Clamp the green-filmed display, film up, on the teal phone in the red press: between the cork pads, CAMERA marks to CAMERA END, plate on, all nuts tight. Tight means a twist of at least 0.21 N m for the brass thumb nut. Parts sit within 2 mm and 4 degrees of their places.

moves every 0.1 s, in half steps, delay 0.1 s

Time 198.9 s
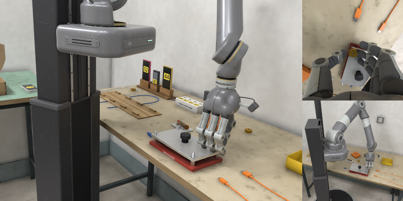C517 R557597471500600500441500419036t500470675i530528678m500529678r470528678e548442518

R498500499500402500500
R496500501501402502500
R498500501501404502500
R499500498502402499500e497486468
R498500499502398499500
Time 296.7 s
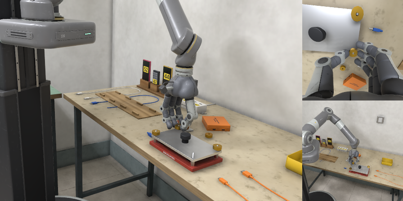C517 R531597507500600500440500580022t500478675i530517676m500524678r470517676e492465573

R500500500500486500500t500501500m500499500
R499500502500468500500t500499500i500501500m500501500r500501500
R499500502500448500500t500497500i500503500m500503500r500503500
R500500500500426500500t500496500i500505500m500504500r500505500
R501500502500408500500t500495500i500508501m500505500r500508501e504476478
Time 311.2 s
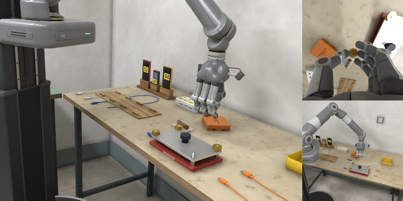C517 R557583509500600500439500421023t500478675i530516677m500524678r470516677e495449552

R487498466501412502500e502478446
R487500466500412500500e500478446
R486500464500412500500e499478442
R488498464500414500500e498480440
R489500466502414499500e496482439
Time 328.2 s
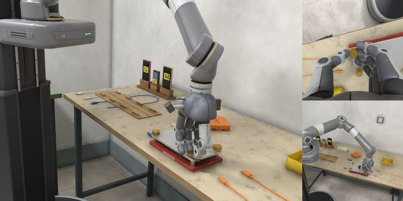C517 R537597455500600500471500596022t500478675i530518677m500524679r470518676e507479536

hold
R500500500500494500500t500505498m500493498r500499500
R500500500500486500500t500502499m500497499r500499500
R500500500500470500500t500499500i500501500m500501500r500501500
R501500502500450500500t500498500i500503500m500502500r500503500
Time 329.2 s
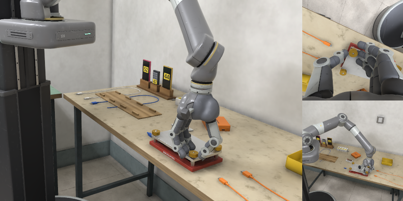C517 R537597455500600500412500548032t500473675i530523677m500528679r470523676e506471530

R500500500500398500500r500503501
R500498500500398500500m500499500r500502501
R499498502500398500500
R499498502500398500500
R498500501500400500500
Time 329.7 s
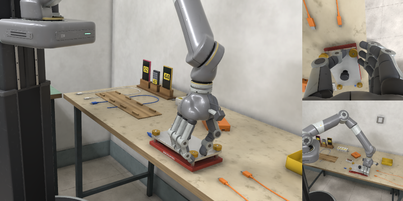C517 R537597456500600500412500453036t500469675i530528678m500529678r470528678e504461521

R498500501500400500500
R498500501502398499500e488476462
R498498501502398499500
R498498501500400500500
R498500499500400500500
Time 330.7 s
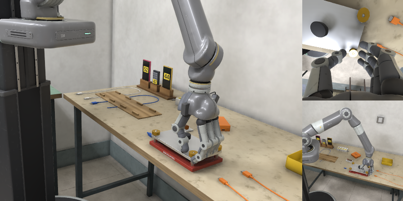C517 R536597456500600500577500437036t500469675i530528678m500529678r470528678e495448498

R499500496501400502500
R499498498500398500500
R499500498500398500500
R499500498500400500500
R501500498500400500500
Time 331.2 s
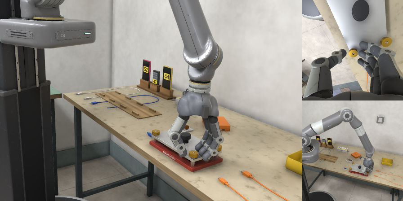C517 R536597456500600500596500529036t500469675i530528678m500529678r470528678e490446487

R502500499500400500500e483502467
R502500499500400500500
R502500499500398500500
R502498499500398500500
R500500500500400500500
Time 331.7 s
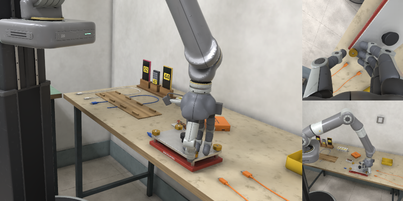C517 R536597455500600500529500596036t500469675i530528678m500529678r470528678e484446477

R500500500501400502500e483508469
R500500500501400502500
R502500501502398499500
R501500502502406499500
R500500500500444500500
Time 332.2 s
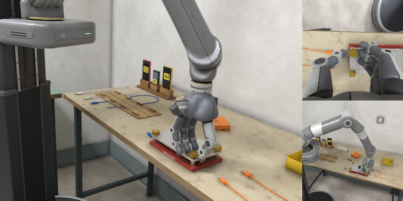C517 R537597455500600500436500577036t500469675i530528678m500529678r470528678e479449467

R500500500500482500500
hold
hold
Rt500503500i500497500m500496500r500496500
Rt500511500i500489500m500488500r500488500
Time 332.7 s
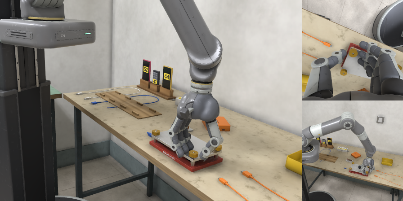C517 R537597455500600500419500558036t500469675i530528678m500529678r470528678e477449465

Rm500488500
Rt500511500i500491500m500498500r500495500
R502500499t500499500m500501499r500495500
Rt500501499i500501500m500495498r500499500
Rt500504498i500500499m500491498r500497499
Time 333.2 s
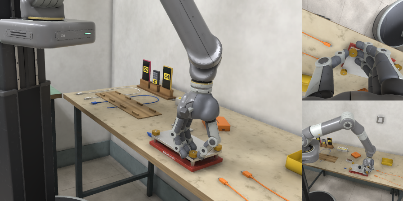C517 R537597455500600500419500559024t500477676i530517678m500525679r470518678e477449465

Rt500509497i500499499m500490498r500497498
R502500499499506498500i500497499
R500500500500544500500t500509497r500498499
R498500501500586500500m500490497e519488532
R498500499500604500500r500499500
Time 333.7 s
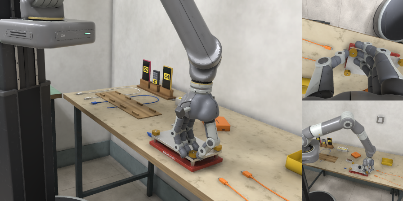C517 R537597455500600500435500576022t500478675i530515677m500524679r470514676e478449466

R498500501500606500500m500489497r500499500
R498500501500606500500
R498500501500606500500
R498500501499606502500
R498500501501606502500
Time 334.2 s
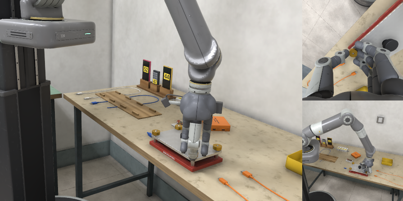C517 R536597455500600500531499595022t500478675i530515677m500524679r470513676e483446475

R500500500500604500500
R498500501498604501500
R499500502498606501500e525502547
R501500502500606500500
R501500502500604500500
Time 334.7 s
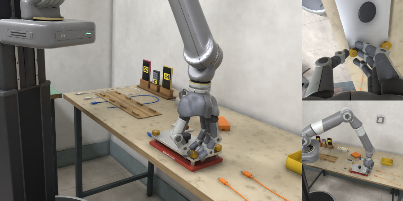C517 R536597456500600500597500523022t500478675i530515677m500524679r470513676e489446486

R501500502500604500500
R501500502500606500500
R501500502500606500500e524514550
R500500500501604502500
R502500499501604502500
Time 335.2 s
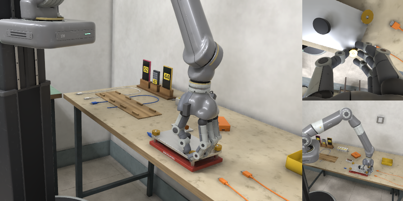C517 R536597456500600500570500429022t500478675i530515677m500524679r470513676e495448498

R502500499500606500500
R500500500498606501500
R500500500498604501500
R502502499500604500500
R502500499500606500500
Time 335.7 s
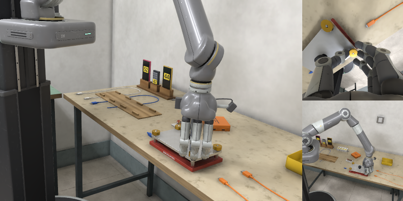C517 R537597456500600500476500403022t500478675i530515677m500524679r470513676e500453511

R500500500500606500500
R502500499500604500500
R501500498500606500500
R499500498500606500500e513540540
R499500498500606500500
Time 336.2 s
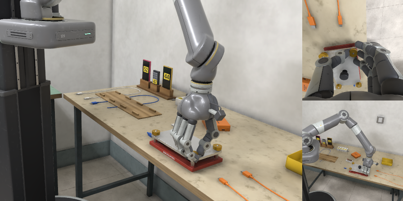C517 R537597456500600500405500470022t500478675i530515677m500524679r470513676e504462522

R499500498500606500500
R499500498500604500500
R499502498500604500500
R499500498500606500500
R500500500500606500500e504544530
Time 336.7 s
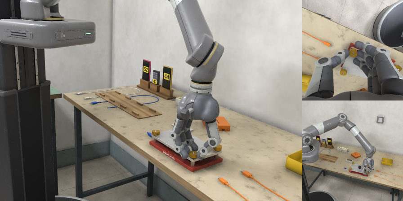C517 R537597455500600500424500565022t500478675i530515677m500524679r470513676e507472531

R498502501500598500500
R500500500500560500500
R500500500500520500500
hold
hold
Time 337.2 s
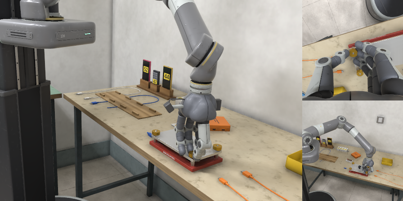C517 R537597455500600500472500596022t500478675i530515677m500524679r470513676e507479536

R500500500500494500500t500504499m500494499
R500500500500486500500t500501500m500499500
R500500500500468500500t500498500i500502500m500501500r500502500
R500500500500450500500t500497500i500503500m500503500r500503500
R502502501500426500500t500496499i500505500m500504499r500505500
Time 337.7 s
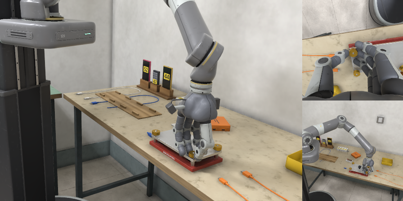C517 R537597455500600500455500589025t500477676i530515677m500525680r470514676e507478535

R500500500500408500500t500492500i500510501m500507500r500511501
R500500500500400500500i500510501m500506499r500511501
R501500502500398500500t500496500i500508501m500503499r500509501
R501500502500398500500i500505501m500499499r500505501e494468477
R501500502499398498500r500503501
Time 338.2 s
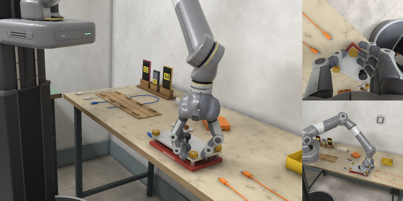C517 R537597456500600500402500520038t500470676i530526678m500531678r470526677e506469528

R501498502500398500500m500498500
R498498501500400500500m500498500
R499500502500400500500
R499500502500398500500
R498498501500398500500e488472464
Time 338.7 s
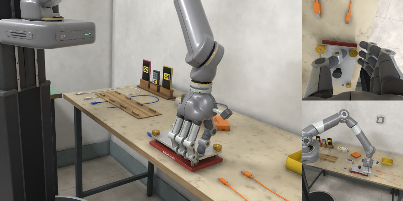C517 R537597456500600500429500429035t500470675i530528678m500529678r470528678e504460519

R498498499500400500500
R496500501500400500500
R498500501502398499500
R498500499501398502500
R499498498500400500500
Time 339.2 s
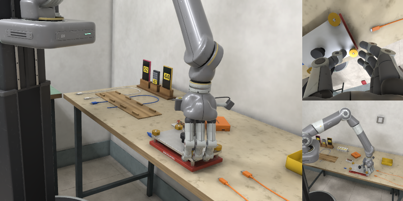C517 R536597456500600500520500402035t500470675i530528678m500529678r470528678e499452508

R498498501500400500500
R498500499500400500500
R498500499502398499500
R499500498500398500500e483492461
R499500498500400500500
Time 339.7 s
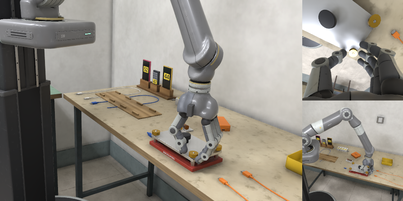C517 R536597456500600500592500462035t500470675i530528678m500529678r470528678e494447495

R500500500501400502500
R499498498500400500500
R499500498500398500500
R501500498500398500500
R501500498500400500500
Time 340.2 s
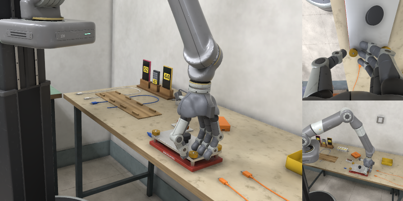C517 R536597455500600500583500556035t500470675i530528678m500529678r470528678e489446485

R501500498500400500500e483502467
R500500500500398500500
R502500501500400500500
R502500499500400500500
R500500500500400500500
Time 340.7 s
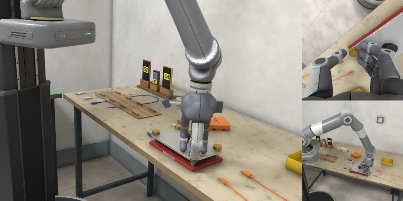C517 R537597455500600500500500600035t500470675i530528678m500529678r470528678e483447475

R500500500500400500500
R501500502500398500500e484508471
R501500502500406500500
R502500499500442500500
hold
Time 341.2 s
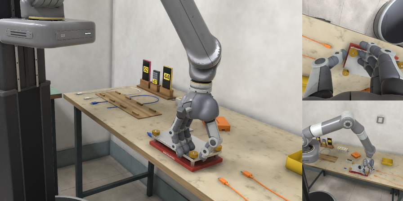C517 R537597455500600500421500561035t500470675i530528678m500528678r470528678e478448467

R500500500
hold
Rt500503501i500496500m500496500r500495500
Rt500511501i500488500m500488500r500488500
Ri500488500m500488500r500488500
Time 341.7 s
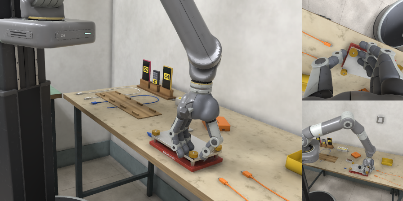C517 R537597455500600500419500558033t500471676i530527678m500527678r470526678e478449466

Rt500500499i500501500m500501500r500500499
Rt500499498i500504499m500500498r500503499
Rt500503497i500503499m500498498r500503499
R500500500500506500500t500506497i500499498m500496498r500499499
R500498500500546500500i500498499
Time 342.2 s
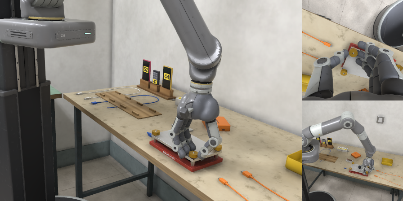C517 R537597455500600500419500559025t500477675i530522677m500525678r470522677e478449466

R498498499500586500500t500506498i500496499m500494498r500496499
R498500501500604500500t500505499m500494499
R498500501500608500500r500498500
R498500501500608500500m500493499r500499500e523494537
R498500501500606500500t500505499i500499500r500499500
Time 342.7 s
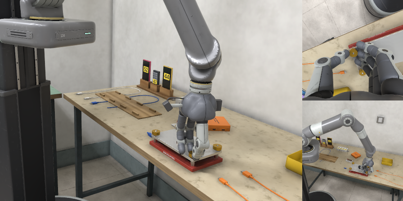C517 R536597455500600500492500600023t500479674i530518676m500525678r470518677e482447472

R499500502500606500500m500492498
R499500502500608500500r500499500
R500500500500606500500t500506498i500499500r500499500e524500541
R501500502500606500500r500499500
R501500502500608500500
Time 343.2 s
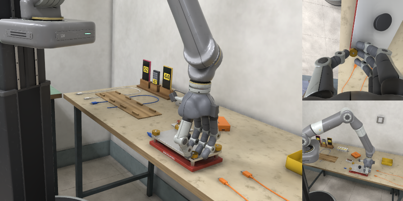C517 R536597455500600500582500558022t500479674i530518676m500524678r470517676e488446483

R501500502500608500500
R501500502500606500500m500492498
R501500502500606500500
R500500500500606500500
R500502500500606500500e523516548
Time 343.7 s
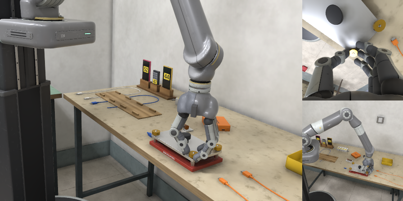C517 R536597456500600500591500459022t500479674i530517676m500524678r470516676e493447494

R502502499500606500500r500499500
R502500499500608500500
R502500499500608500500
R502502499498606501500i500499500
R502500499498606501500
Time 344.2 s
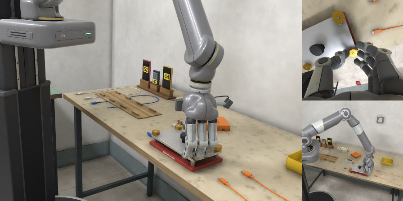C517 R537597456500600501511501401022t500479674i530517676m500524678r470516676e499451506

R500500500500606500500
R499502498500606500500
R501502498500608500500
R499502498500608500500e514538546
R499500498500606500500
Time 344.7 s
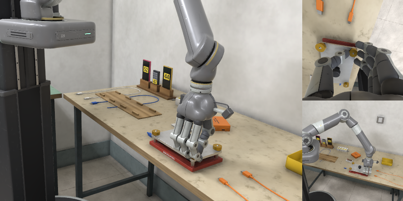C517 R537597456500600500420501440022t500479674i530516676m500524679r470515676e503459518

R499500498501606502500
R499502498501606502500m500491497
R499502498498608501500
R499500498498606501500
R498500499500604500500
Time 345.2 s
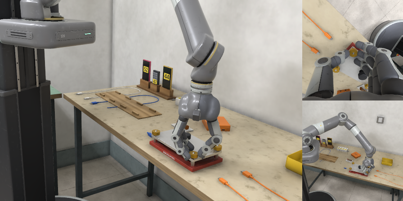C517 R537597455500600500407500538022t500479674i530516676m500524679r470515676e506469529

R500502500500598500500
R500502500500564500500
R500502500500524500500
hold
hold
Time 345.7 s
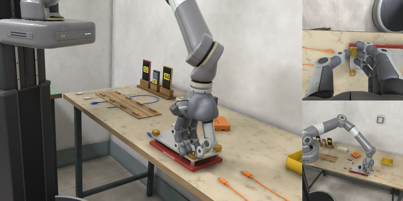C517 R537597455500600500444500583022t500479674i530516676m500525678r470515676e507476534

Rt500504499m500492498
Rt500502500m500497499
Rt500499500i500501500m500501500r500501500
Rt500498500i500502500m500502500r500502500
Rt500497500i500504500m500503500r500504500
Rt500496500i500505500m500504500r500505500
Rt500491501i500510501m500506500r500511501
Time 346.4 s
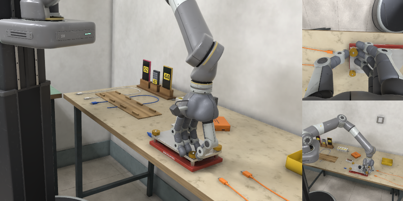C517 R537597455500600500444500583026t500477674i530518676m500527679r470517676e507476534

Rt500491501i500509501m500502499r500510501
Rt500494501i500508501r500508501
Rt500497501i500504501
R500498500i500503501r500502501
Rr500502501
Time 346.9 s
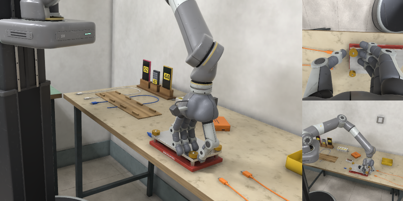C517 R537597455500600500444500583038t500469675i530529677m500530678r470528677e507476534

R500498500t500499500
R500488500
R500474500e498488507
R500464500e496482509
R500460500e495476505
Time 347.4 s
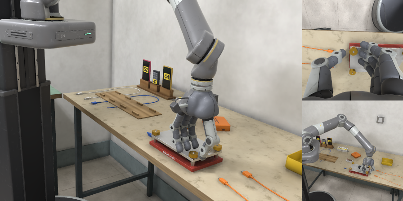C517 R537594455500600500444500583039t500468676i530530678m500530678r470530678e507474535

R500472500e497484503
hold
hold
hold
hold
Rt500493503i500512503m500507503r500512503
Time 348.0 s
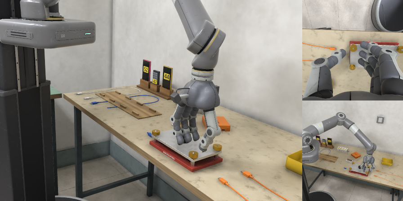C517 R537588455500600500444500583039t500468676i530530678m500530678r470530678e506471536

Rt500474506i500536504m500526505r500538504
Rt500455504i500573492m500544503r500573492
Rt500450499i500579479m500546499r500579478
Rt500460495i500558476m500538495r500557476
Ri500525486
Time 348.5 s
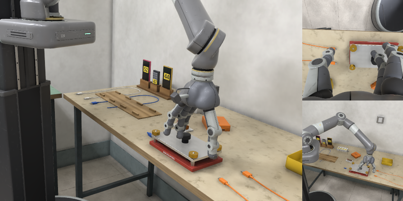C517 R537588455500600500444500583127t500424681i530606671m500575682r470606671e506471536

Rt500488496i500511491r500512491
Ri500506495
R500498500500498500500t500501499m500497500
R505490505502484499500t500510499m500488500
R513480509502468501500
